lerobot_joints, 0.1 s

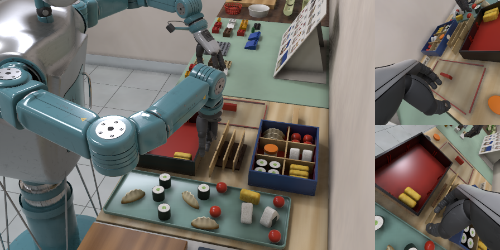R joints 97 36 -81 94 90 -80 -18, 530 -142 890, -8 -33 -94, 26 91 -33, 17, tips 15 25 124, 16 69 125, 6 44 74. L joints 97 68 -81 112 87 -57 4, 529 259 912, 0 0 -100, -77 64 0, 40, tips 15 -20 124, 21 -74 125, 4 -74 125. Torso joints 203. Base. Camera 550 -1079 1590, -6 83 -55, 100 6 -1
{"right_j1.pos": 97.3, "right_j2.pos": 36.0, "right_j3.pos": -80.5, "right_j4.pos": 93.8, "right_j5.pos": 90.5, "right_j6.pos": -79.6, "right_j7.pos": -17.5, "right_grip.pos": 17, "right_thumb_x.pos": 14.7, "right_thumb_y.pos": 24.6, "right_thumb_z.pos": 124.1, "right_index_x.pos": 15.6, "right_index_y.pos": 69.0, "right_index_z.pos": 125.1, "right_middle_x.pos": 6.2, "right_middle_y.pos": 43.7, "right_middle_z.pos": 74.1, "left_j1.pos": 96.8, "left_j2.pos": 68.0, "left_j3.pos": -81.4, "left_j4.pos": 111.9, "left_j5.pos": 86.5, "left_j6.pos": -56.6, "left_j7.pos": 4.5, "left_grip.pos": 41, "left_thumb_x.pos": 15.2, "left_thumb_y.pos": -19.5, "left_thumb_z.pos": 124.2, "left_index_x.pos": 21.0, "left_index_y.pos": -74.2, "left_index_z.pos": 125.5, "left_middle_x.pos": 4.3, "left_middle_y.pos": -74.3, "left_middle_z.pos": 125.1, "t1.pos": 203.3, "forward.pos": 0.0, "left.pos": 0.0, "turn_left.pos": 0.0}

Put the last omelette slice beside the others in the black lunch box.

{"right_j1.pos": 94.3, "right_j2.pos": 39.3, "right_j3.pos": -76.1, "right_j4.pos": 83.6, "right_j5.pos": 93.9, "right_j6.pos": -75.4, "right_j7.pos": -29.8, "right_grip.pos": 17, "right_thumb_x.pos": 14.9, "right_thumb_y.pos": 24.4, "right_thumb_z.pos": 123.9, "right_index_x.pos": 15.5, "right_index_y.pos": 69.2, "right_index_z.pos": 125.1, "right_middle_x.pos": 6.6, "right_middle_y.pos": 43.9, "right_middle_z.pos": 74.4, "left_j1.pos": 96.8, "left_j2.pos": 68.0, "left_j3.pos": -81.4, "left_j4.pos": 112.0, "left_j5.pos": 86.5, "left_j6.pos": -56.7, "left_j7.pos": 4.5, "left_grip.pos": 41, "left_thumb_x.pos": 15.3, "left_thumb_y.pos": -18.5, "left_thumb_z.pos": 124.3, "left_index_x.pos": 21.0, "left_index_y.pos": -74.1, "left_index_z.pos": 125.5, "left_middle_x.pos": 4.2, "left_middle_y.pos": -73.7, "left_middle_z.pos": 125.0, "t1.pos": 203.2, "forward.pos": 0.0, "left.pos": -0.1, "turn_left.pos": 0.0}
